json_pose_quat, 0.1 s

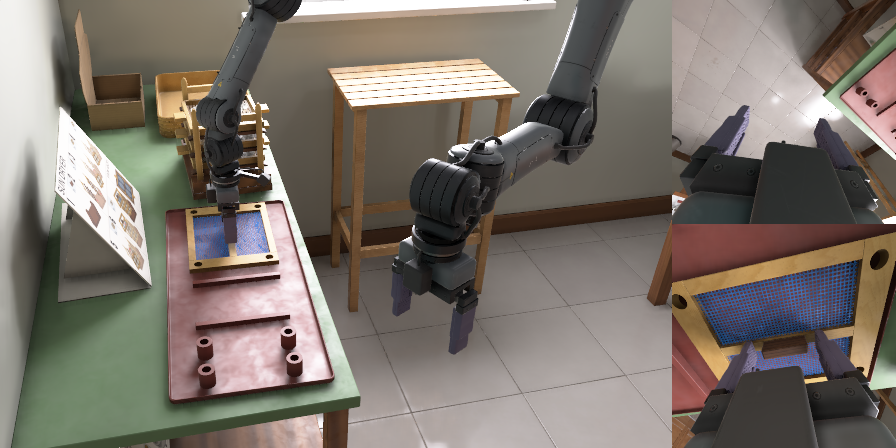R 381 -410 33, 0 0 -100, -50 -87 0, 84. L 545 338 309, 0 0 -100, 0 -100 0, 94. Base. Camera 1156 809 947, -57 -62 -53, -74 67 2
{"right": {"position": [0.381, -0.410, 0.033], "rotation": [0.000, -0.966, 0.259, -0.001], "gripper": 0.084}, "left": {"position": [0.545, 0.338, 0.309], "rotation": [0.000, -1.000, 0.000, 0.000], "gripper": 0.094}, "base": [0.000, 0.000, 0.000]}

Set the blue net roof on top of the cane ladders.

{"right": {"position": [0.381, -0.410, 0.034], "gripper": 0.044}}
